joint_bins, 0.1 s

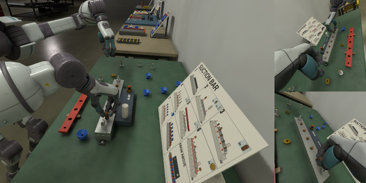R joints 126 38 -80 95 90 -62 1, 814 -25 82, 0 0 -100, 55 83 0, 4, tips 21 45 153, 34 68 155, 9 70 154. L joints 151 82 -92 122 97 -71 12, 623 350 184, 0 1 -100, -87 50 0, 19, tips 22 -38 153, 34 -78 155, 9 -78 155. Torso joints 272. Base. Camera 1069 -444 497, -25 80 -54, 94 33 5

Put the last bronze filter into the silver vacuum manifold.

128 128 128 129 127 129 129 0 128 128 128 128 128 128 128 128 128 128 128 128 128 128 128 128 41 128 128 128 128 128 128 128 128 128 128 128 128 128
